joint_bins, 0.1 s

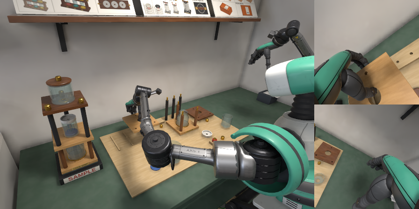R joints 132 71 -66 106 -93 111 -139, 438 -340 414, -1 0 -100, 98 -18 0, 96, tips 15 -12 123, 21 106 124, 4 106 125, -13 107 122, -28 104 102. L joints 91 47 -66 75 61 -68 26, 702 292 135, 1 0 -100, -100 0 -1, 52, tips 16 -13 125, 24 -80 125, 6 -80 125, -9 -41 57, -21 -41 53. Torso joints 169. Base. Camera -79 665 660, 74 -48 -46, -54 -84 2

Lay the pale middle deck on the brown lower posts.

128 128 128 128 128 128 128 255 128 128 128 128 128 128 128 128 128 128 128 128 128 128 128 132 123 129 133 125 120 136 101 128 128 128 128 128 128 128 128 128 128 128 128 128 128 128 128 128 128 128
